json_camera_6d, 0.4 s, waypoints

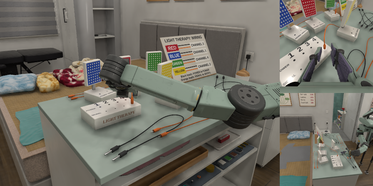R -36 -5 858, 15 24 96, 98 5 -17, 28. Base. Camera 1272, 1 -93 -36
{"arm": {"position": [-0.036, -0.005, 0.858], "rotation": [0.087, -0.968, 0.234, 0.985, 0.048, -0.168], "gripper": 0.028}, "base": [0.000, 0.000, 0.000]}

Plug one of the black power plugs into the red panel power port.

{"arm": {"position": [0.040, -0.050, 0.877], "rotation": [0.210, -0.879, 0.427, 0.957, 0.094, -0.276], "gripper": 0.028}, "base": [0.000, 0.000, 0.000]}
